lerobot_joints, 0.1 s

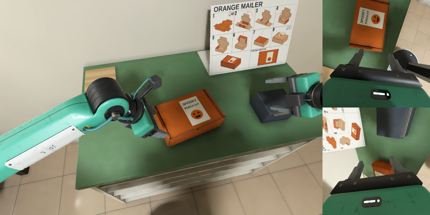R joints 80 88 -87 130 -125 52 -43, 535 -399 182, 67 9 -74, -73 -9 -67, 80. L joints 73 31 -76 109 -99 68 -8, 545 -16 157, 9 -51 -86, -99 -14 -2, 75. Torso joints 661. Base. Camera 298 37 612, 54 -14 -83, -26 -97 -1
{"right_j1.pos": 79.9, "right_j2.pos": 87.5, "right_j3.pos": -87.3, "right_j4.pos": 129.6, "right_j5.pos": -124.6, "right_j6.pos": 51.7, "right_j7.pos": -43.4, "right_grip.pos": 73, "left_j1.pos": 73.1, "left_j2.pos": 31.1, "left_j3.pos": -76.2, "left_j4.pos": 108.7, "left_j5.pos": -99.3, "left_j6.pos": 67.9, "left_j7.pos": -7.8, "left_grip.pos": 69, "t1.pos": 660.8, "forward.pos": 0.0, "left.pos": 0.0, "turn_left.pos": 0.0}

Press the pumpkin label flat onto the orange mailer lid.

{"right_j1.pos": 79.8, "right_j2.pos": 87.5, "right_j3.pos": -87.3, "right_j4.pos": 129.6, "right_j5.pos": -124.6, "right_j6.pos": 51.7, "right_j7.pos": -43.4, "right_grip.pos": 73, "left_j1.pos": 73.8, "left_j2.pos": 37.6, "left_j3.pos": -74.2, "left_j4.pos": 112.8, "left_j5.pos": -95.0, "left_j6.pos": 70.4, "left_j7.pos": -10.0, "left_grip.pos": 73, "t1.pos": 660.7, "forward.pos": 0.1, "left.pos": 0.1, "turn_left.pos": 0.0}
